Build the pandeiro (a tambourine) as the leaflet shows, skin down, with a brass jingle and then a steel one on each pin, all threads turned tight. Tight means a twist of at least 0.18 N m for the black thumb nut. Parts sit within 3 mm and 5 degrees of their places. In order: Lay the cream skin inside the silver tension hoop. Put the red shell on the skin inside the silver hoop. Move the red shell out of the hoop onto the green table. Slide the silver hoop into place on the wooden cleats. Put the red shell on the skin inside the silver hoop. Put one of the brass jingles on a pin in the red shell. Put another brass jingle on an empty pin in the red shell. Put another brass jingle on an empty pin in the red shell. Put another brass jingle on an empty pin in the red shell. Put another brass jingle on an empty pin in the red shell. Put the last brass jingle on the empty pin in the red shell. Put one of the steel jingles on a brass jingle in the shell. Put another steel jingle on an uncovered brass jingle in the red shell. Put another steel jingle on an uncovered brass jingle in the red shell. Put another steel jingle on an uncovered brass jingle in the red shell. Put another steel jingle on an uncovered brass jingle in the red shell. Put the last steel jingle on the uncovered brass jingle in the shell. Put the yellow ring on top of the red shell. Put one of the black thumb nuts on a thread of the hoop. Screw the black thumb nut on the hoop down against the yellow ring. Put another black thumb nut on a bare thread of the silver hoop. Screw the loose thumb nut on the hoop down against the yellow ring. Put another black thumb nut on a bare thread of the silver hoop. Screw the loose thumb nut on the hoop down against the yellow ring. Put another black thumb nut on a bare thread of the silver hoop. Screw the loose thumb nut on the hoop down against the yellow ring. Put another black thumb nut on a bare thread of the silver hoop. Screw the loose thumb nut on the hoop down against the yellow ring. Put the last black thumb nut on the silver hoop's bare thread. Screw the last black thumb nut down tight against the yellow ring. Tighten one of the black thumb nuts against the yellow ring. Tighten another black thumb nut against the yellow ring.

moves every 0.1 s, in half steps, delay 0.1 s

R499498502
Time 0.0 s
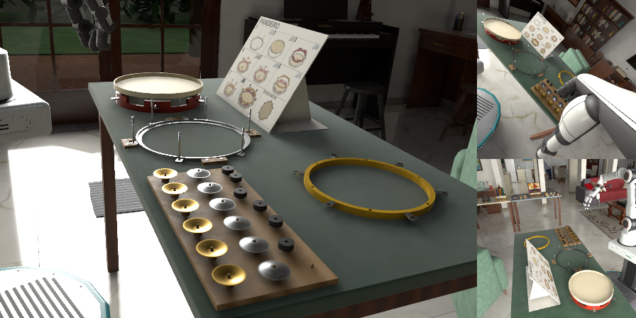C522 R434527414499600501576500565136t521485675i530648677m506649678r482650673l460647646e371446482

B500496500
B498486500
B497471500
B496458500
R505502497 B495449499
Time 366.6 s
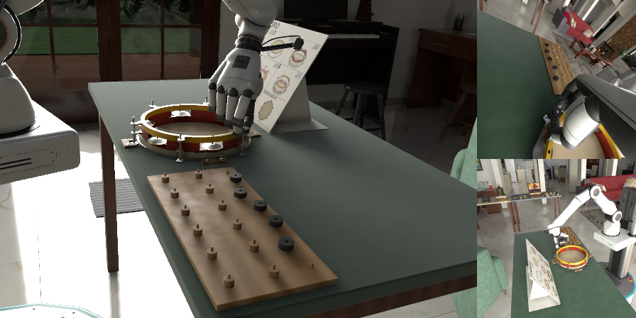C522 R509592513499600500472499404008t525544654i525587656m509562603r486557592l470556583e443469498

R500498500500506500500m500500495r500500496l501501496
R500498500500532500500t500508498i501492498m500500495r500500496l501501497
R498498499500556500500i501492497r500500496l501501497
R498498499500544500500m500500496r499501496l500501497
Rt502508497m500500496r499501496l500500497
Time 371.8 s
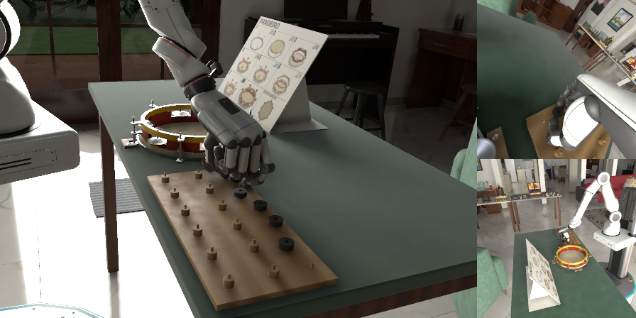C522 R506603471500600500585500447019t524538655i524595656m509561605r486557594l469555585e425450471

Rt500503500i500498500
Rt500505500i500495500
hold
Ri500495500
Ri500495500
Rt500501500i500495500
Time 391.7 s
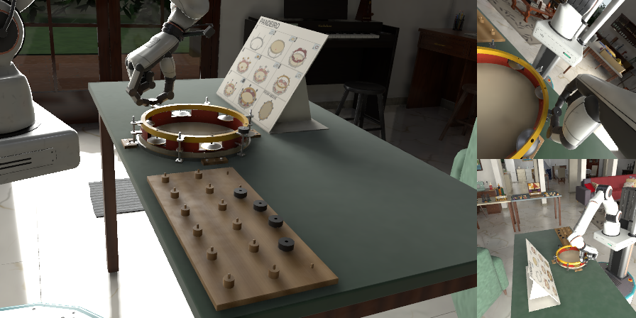C522 R448592561500600500423500437009t525545654i526586656m509564589r486560579l469559572e424468515

R501498498500494500500t500501500i500499500r501500500
R501498498500488500500t500499500i500501500
R499498497500474500500t500498500r500499500
R499500496500454500500t500498499i500501499
R499500496500428500500t500497500i500502500
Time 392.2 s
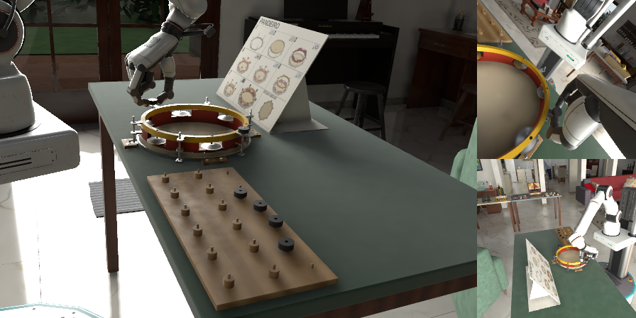C522 R448592560500600500434500425011t525543654i525588657m509564589r486560580l469559572e422468516

R499498496501406498500i500503500
R497498495501396498500t500499500i500502500
R499498496499396497500i500502500m500499502r500500501l500499501
R501498496499394497500m500499508r500498506l501498505
R501496496499396497500m500497510r500499505l500498504
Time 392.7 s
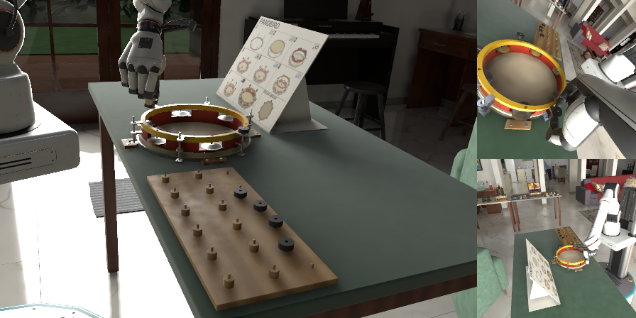C522 R449592560499600500519500402015t525541654i525591657m509563590r486560580l469559573e408461514

R500496494499398497500m500499510
R501498496501396498500r500499503l500499502
R501498496501396498500t500500501m500500504r500499503l501500502
R501496496501396498500i499500500l501500502
R503496499503396499500m500500502r500500503l501500502
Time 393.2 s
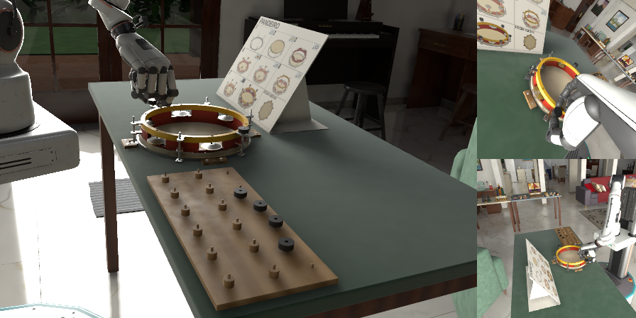C522 R449592559499600499593500463014t525541654i525591657m509562602r486557587l469557578e399450497

R503498499503398499500m500500502r500499504l500500502
R501498496503402499500r500500503l500500502
R501498498503412499500r499500503l500500502
R499498496502446501500m499500501r499500503l500500502
R497498495l500500502
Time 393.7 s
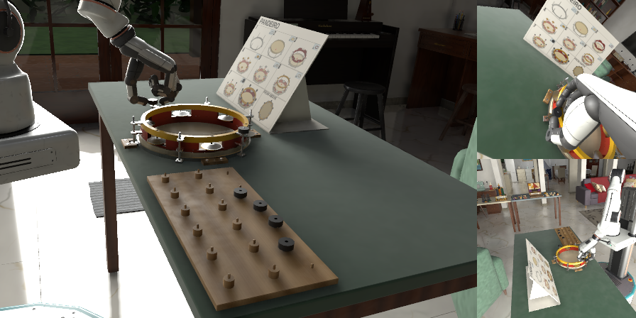C522 R450592560500600498587501549014t525541655i524592657m509561604r486557592l469557581e399445482

Rl501500502
hold
Rt500502500i501497500m500501501l501499502
Rt500505500i501495500
Ri501495500
